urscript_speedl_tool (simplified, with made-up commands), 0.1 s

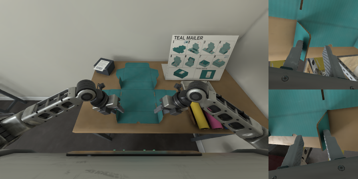R 136 453 175, -40 92 0, 92 40 0, 39. L -84 452 177, 41 91 -1, 91 -41 1, 39. Base. Head 0 55. Camera 534, 0 82 57, 100 0 0

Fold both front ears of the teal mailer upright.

right: speedl(in_tool([0.009, -0.093, 0.097, 0.20, 0.00, 0.00]), a=5)
right: rq_move(165)
left: speedl(in_tool([-0.002, 0.101, 0.089, -0.17, -0.01, 0.00]), a=5)
left: rq_move(166)
set_base([0.000, 0.000, 0.00])
set_head([0.00, 0.00])
